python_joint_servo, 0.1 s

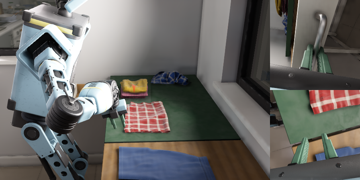R joints 55 68 -67 143 49 -72 -18, 309 -224 881, 23 22 -95, 97 -1 23, 31. L joints -18 56 -89 75 -96 -106 70, -51 439 730, 96 0 -29, -29 0 -96, 12. Torso joints 474. Base. Camera 324 -1400 1533, 4 92 -38, 100 -5 0
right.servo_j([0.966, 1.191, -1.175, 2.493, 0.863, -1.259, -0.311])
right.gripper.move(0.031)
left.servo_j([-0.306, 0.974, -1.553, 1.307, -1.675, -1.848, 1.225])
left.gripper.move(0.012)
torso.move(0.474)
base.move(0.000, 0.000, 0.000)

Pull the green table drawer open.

right.servo_j([0.966, 1.191, -1.175, 2.497, 0.860, -1.261, -0.308])
left.servo_j([-0.329, 0.960, -1.561, 1.286, -1.664, -1.844, 1.224])
left.gripper.move(0.000)
